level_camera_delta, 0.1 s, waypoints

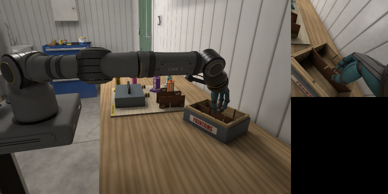R 259 290 573, 1 100 3, 80 -2 60, 18, tips 13 24 105, 18 54 105, 3 55 105. Base. Camera 370, 0 39 92, 100 1 0

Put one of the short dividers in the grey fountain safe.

R500492500500500500501t500500500i500500500m500500500 B500499500
